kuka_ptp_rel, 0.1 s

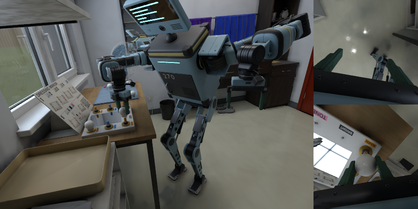R joints 119 23 -91 99 -91 88 -114, 495 -63 113, 0 1 -100, -17 99 1, 48. L joints 82 124 -55 141 -76 76 -134, 237 460 172, -1 1 -100, 41 -91 -1, 110. Torso joints 364. Base. Camera 927 646 474, -64 -66 -39, -69 72 -9

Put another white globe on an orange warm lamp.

R: PTP_REL {A1 -0.56, A2 0.18, A3 -0.31, A4 0.29, A5 -0.61, A6 -0.44, A7 0.14}
R: GRIP(42.1)
